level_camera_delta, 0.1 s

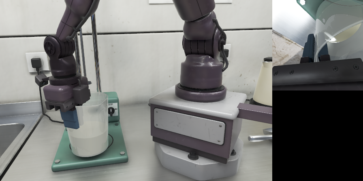R -159 206 455, 3 100 7, 39 -7 92, 7. Camera 343, -1 28 96, 100 3 0

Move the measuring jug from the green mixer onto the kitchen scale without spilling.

R500493499501500500493
